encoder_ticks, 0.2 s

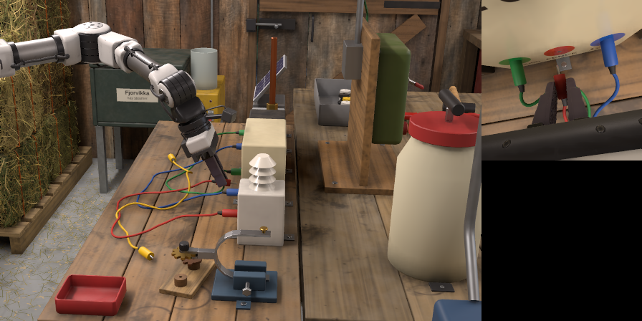R joints -43 95 97 98 -73 -68 -58, 858 -54 53, 42 -2 -91, -4 -100 0, 14. Torso joints 674. Camera 917 -1412 605, -1 94 -35, 100 2 1
1561,3128,3154,3160,1219,1277,1394,14,674

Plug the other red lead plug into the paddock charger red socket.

1589,3126,3141,3100,1146,1238,1449,0,674
